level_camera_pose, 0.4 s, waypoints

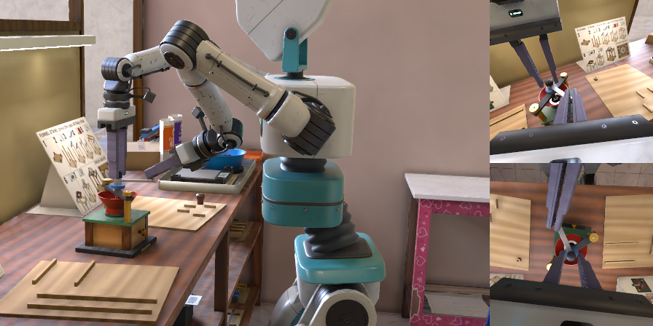R -313 372 1753, 0 100 0, -25 0 -97, 33. L -229 378 1781, -78 48 40, 46 0 89, 6. Base. Camera 573, 1 19 98, 100 -3 0
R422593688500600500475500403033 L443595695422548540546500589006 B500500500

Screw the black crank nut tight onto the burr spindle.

R422593688500600500560500420033 L442596695423550540546500589000
